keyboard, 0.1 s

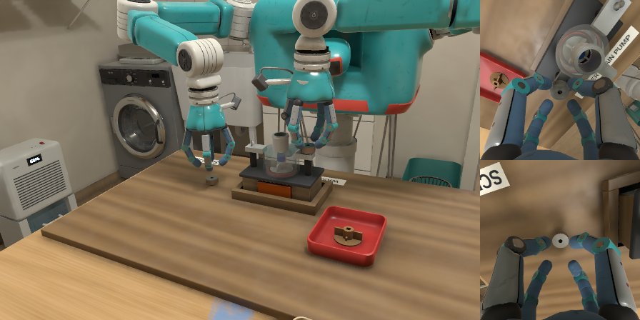R -85 313 761, -1 100 0, 1 0 -100, 36, tips 0 -24 123, 25 0 123, 0 25 123, -25 0 123. L 107 243 667, -5 100 3, -74 -6 67, 31, tips 0 22 123, 23 0 123, 0 -22 123, -23 0 123. Base. Camera 383, -3 38 92, 100 7 0

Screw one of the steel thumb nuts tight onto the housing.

R> x1 L> i1 q12 x1
